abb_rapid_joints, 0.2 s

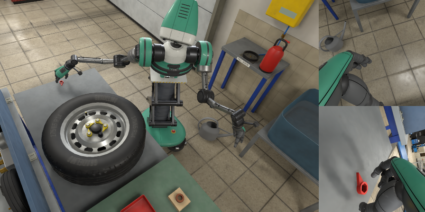R joints -30 28 87 77 42 -55 -43, -35 -834 35, -32 -31 -90, 70 -71 0, 40, tips 15 9 124, 15 84 125, 6 44 74, -10 41 66, -21 39 60. L joints 52 -1 15 78 -31 -108 115, 618 372 132, 55 -10 -83, 55 -70 46, 96, tips 15 12 123, 21 -106 124, 4 -106 125, -13 -107 122, -28 -104 102. Torso joints 240. Base. Camera 1251 -294 1185, -66 14 -74, 8 99 11
T_ROB_R: MoveAbsJ [-30.3,27.9,87.1,76.5,42.2,-55.4,-42.8], vmax, fine, tool0;
T_ROB_R: g_MoveTo 39.7;
T_ROB_R: Set_thumb [15.2,9.0,124.1];
T_ROB_R: Set_index [15.1,83.6,125.5];
T_ROB_R: Set_middle [6.2,43.8,74.1];
T_ROB_R: Set_ring [-9.8,40.7,65.7];
T_ROB_R: Set_little [-21.4,38.8,59.5];
T_ROB_L: MoveAbsJ [52.4,-0.5,15.2,77.7,-30.8,-107.7,115.4], vmax, fine, tool0;
T_ROB_L: g_MoveTo 96.0;
T_ROB_L: Set_thumb [15.1,12.0,123.1];
T_ROB_L: Set_index [21.1,-105.7,124.2];
T_ROB_L: Set_middle [4.0,-106.2,125.3];
T_ROB_L: Set_ring [-12.5,-106.9,121.5];
T_ROB_L: Set_little [-28.1,-104.4,102.2];
Set_torso [240.2];
Set_base [0.0,0.0,0.0];

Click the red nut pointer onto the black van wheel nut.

T_ROB_R: MoveAbsJ [-29.5,28.8,86.0,72.8,42.2,-52.3,-44.6], vmax, fine, tool0;
T_ROB_R: g_MoveTo 22.4;
T_ROB_R: Set_thumb [15.2,21.3,124.1];
T_ROB_R: Set_index [15.1,71.3,125.5];
T_ROB_R: Set_middle [6.4,43.9,73.5];
T_ROB_R: Set_ring [-9.9,40.7,65.3];
T_ROB_R: Set_little [-20.8,38.9,58.9];
T_ROB_L: MoveAbsJ [52.4,-0.5,15.3,77.7,-30.7,-107.7,115.4], vmax, fine, tool0;
Set_base [-0.1,0.0,0.0];
